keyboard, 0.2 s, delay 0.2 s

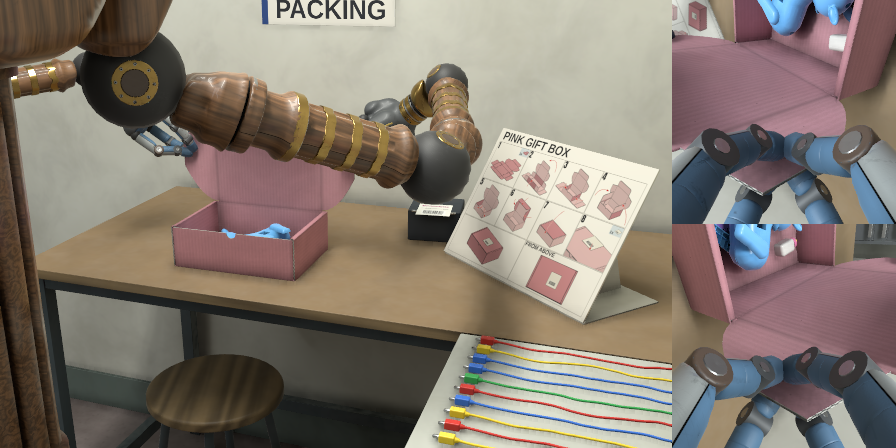R 20 412 1656, -68 62 39, -5 -57 82, 3, tips 0 -12 177, 11 -1 177, 0 11 178, -11 1 178. L -339 410 1780, 78 61 -12, -55 58 -61, 3, tips 0 11 177, 10 1 178, -1 -12 178, -11 -1 177. Base. Camera 626, 0 32 95, 100 1 0

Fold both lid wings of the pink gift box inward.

R> a4 f2 s6 e7 x3 L> f1 s6 q7 x3
